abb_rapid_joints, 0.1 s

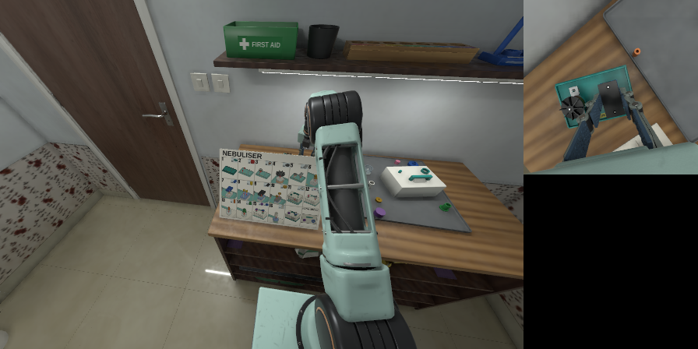R joints -11 53 -15 68 9 50 20, 708 9 97, 19 -8 -98, -39 -92 0, 39. Torso joints 385. Base. Camera 0 146 682, 69 9 -72, 13 -99 0
MoveAbsJ [-11.4,52.9,-15.5,67.7,9.3,50.1,20.3], vmax, fine, tool0;
g_MoveTo 39.0;
Set_torso [384.9];
Set_base [0.0,0.0,0.0];

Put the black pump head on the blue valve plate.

MoveAbsJ [-11.3,53.5,-15.3,68.3,9.4,48.9,20.3], vmax, fine, tool0;
g_MoveTo 1.3;
Set_base [0.0,-0.2,0.0];
